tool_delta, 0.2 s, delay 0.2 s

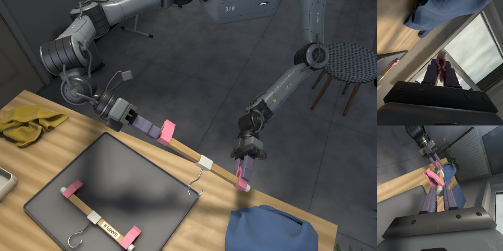R -110 567 409, 78 58 -22, 40 -75 -54, 20. L 136 741 362, -26 0 -96, 58 -80 -16, 21. Camera 1630, -3 80 60, 100 3 0

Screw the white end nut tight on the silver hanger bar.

R500500500500499503512 L500501500500500499479
